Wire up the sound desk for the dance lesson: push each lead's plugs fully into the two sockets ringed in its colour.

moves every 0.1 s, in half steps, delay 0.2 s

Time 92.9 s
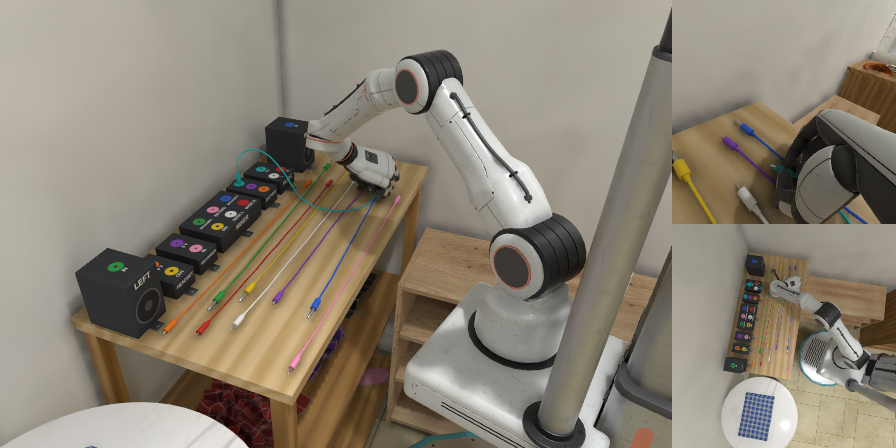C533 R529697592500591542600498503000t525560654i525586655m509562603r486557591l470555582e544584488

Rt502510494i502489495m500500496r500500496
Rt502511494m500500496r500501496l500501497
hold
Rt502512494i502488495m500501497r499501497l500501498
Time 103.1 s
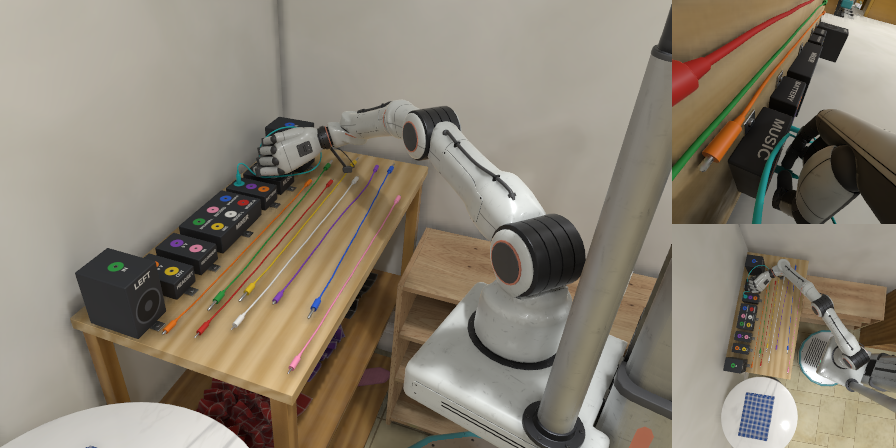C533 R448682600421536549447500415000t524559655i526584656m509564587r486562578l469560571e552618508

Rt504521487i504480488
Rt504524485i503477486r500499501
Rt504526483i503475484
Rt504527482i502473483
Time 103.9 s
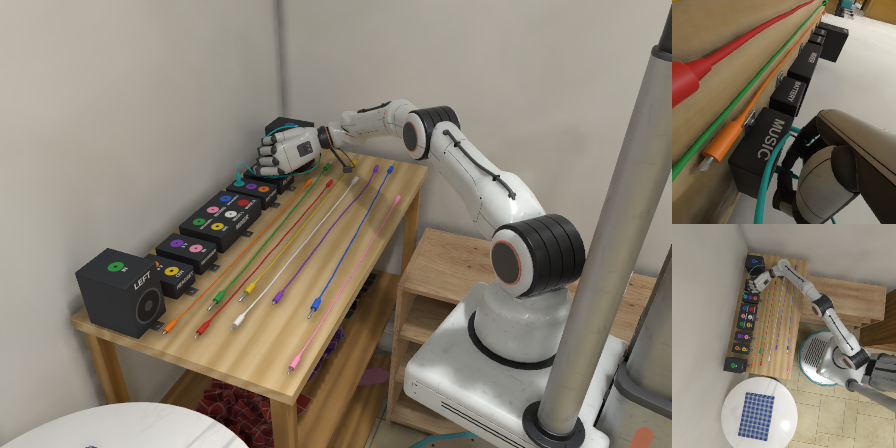C533 R448682600421536549448500415000t524559655i525584657m509565588r486561580l469560572e552618508

hold
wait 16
Ri506474484m500499501
Rt504517488i504482489m500498505r500499502l501499502
Rt502498497i501495496m500497510r500497509l501498504
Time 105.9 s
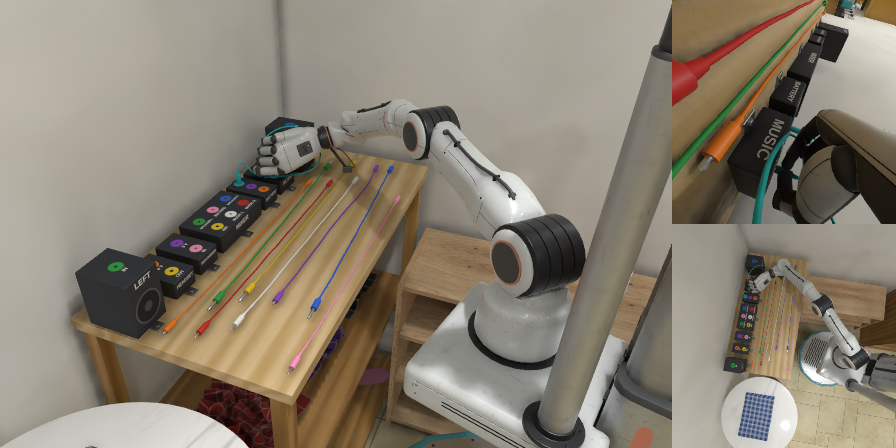C533 R448681600421536549448500415000t524559655i525584657m509564589r486561580l469560572e552618508

Rt501486501i500504499m500499509r500498509l501497511
Rt500484501i498506500m500500509r500498506l501498507
Rt500486501i499507502m500500503r500500503l500499503
Rt500495499i499503501m500500503r500500503l500500503
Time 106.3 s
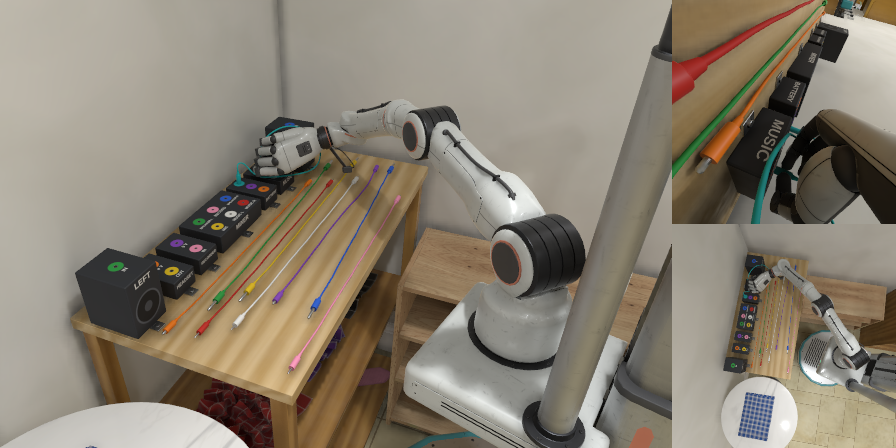C533 R448682600421536549448500415000t525552654i526585655m509562598r486558588l470556580e552618508

Rt500500499m500500503r500500503
Rt500502500r500500503
Rm500500503r500499502l501499502
R503496495r500499502
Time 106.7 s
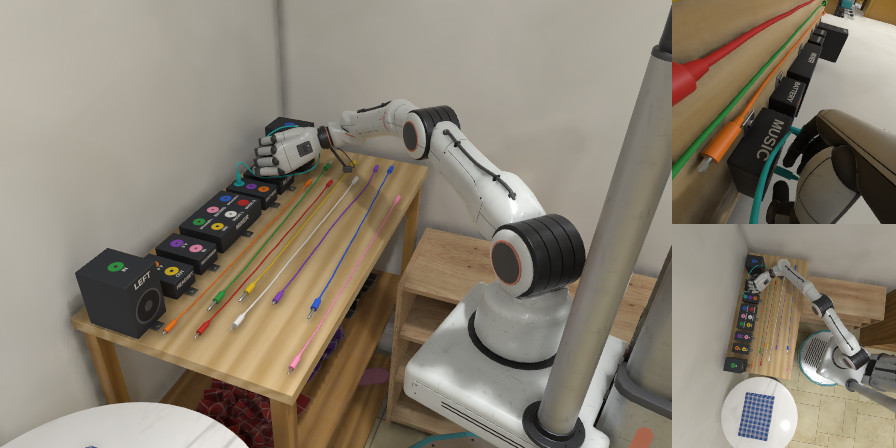C533 R448681600421536549448500415011t525543654i525590657m509562603r486558592l469556584e552618508

R510490491i500499500
R519480483498498499500
R527462465491492498500
R534446445487488497500
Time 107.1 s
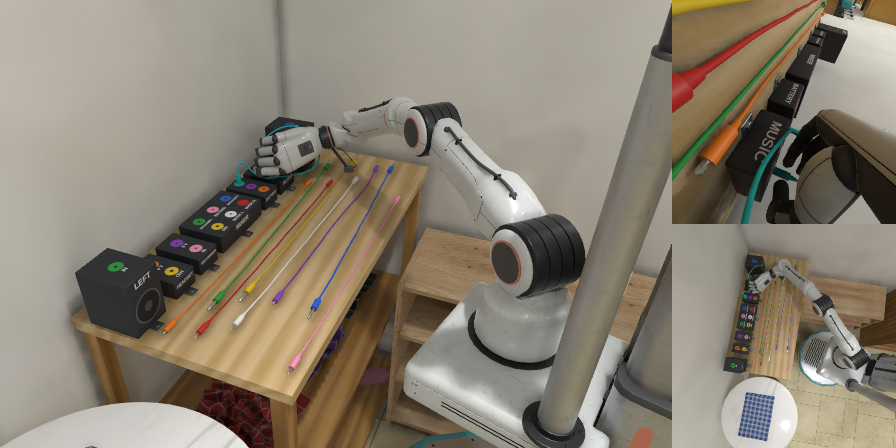C533 R450680599421536549448500415010t525544655i525589657m509561605r486557594l470555585e552616508

R542436426483484496500
R549432412480480492500
R552436406477478491500
R553438403477478489500
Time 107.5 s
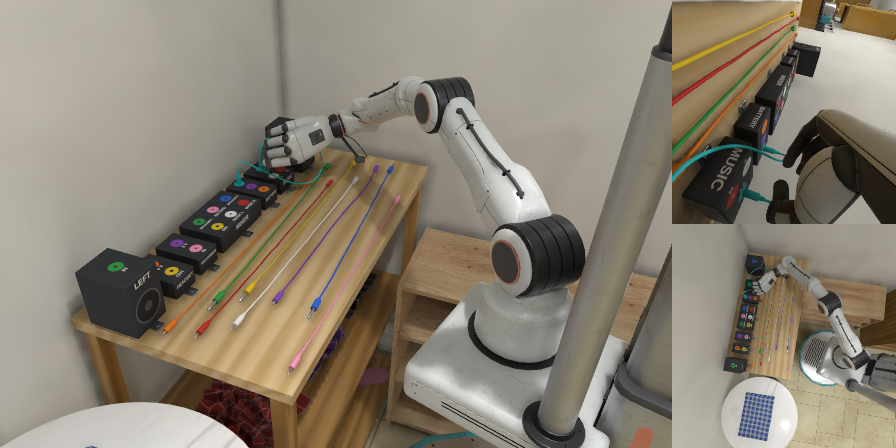C533 R458670586418542538455492411010t525544655i525589657m509561605r486557594l470555585e556601505

R558446404476478487500
R560450404476480485500
R561458401476480483500
R559464400475482481500
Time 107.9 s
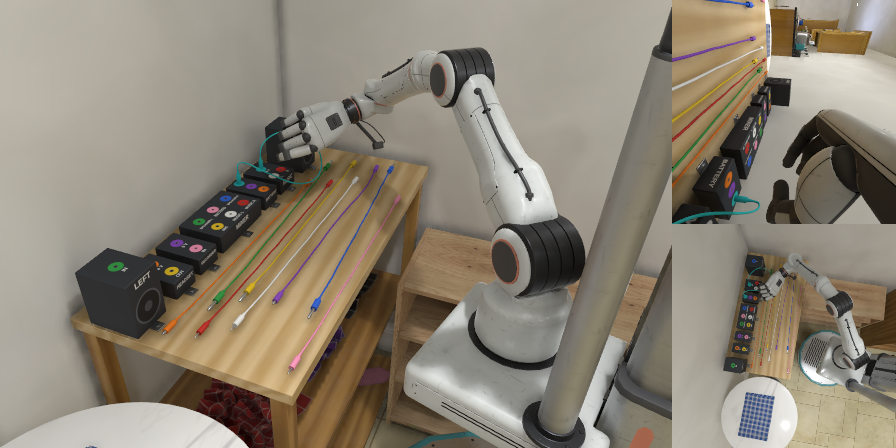C533 R470658565418554519467481408010t525544655i525589657m509561605r486557594l470555585e561585497

R558472396472488478500
R552484396469494474500
R531508402464506469500
R508532410463518465500
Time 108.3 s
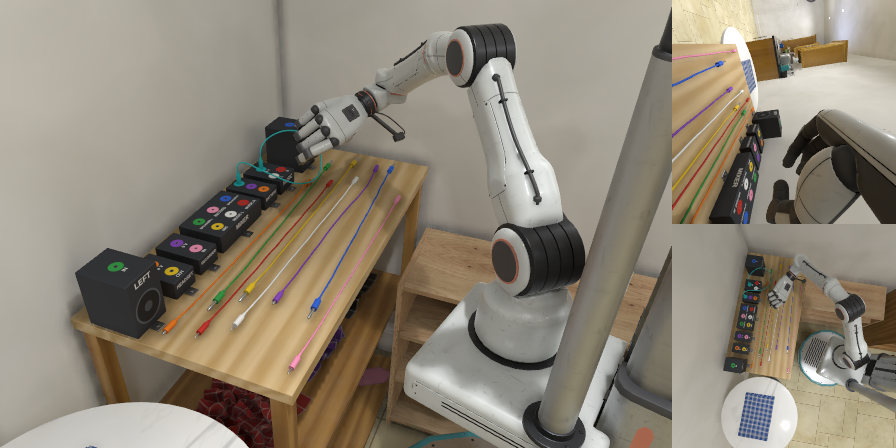C533 R483652542426567501471469410010t525544655i525589657m509561605r486557594l470555585e565572487

R495552417465528463500
R494558423466534461500
R503550415466534459500
R513540405466532459500
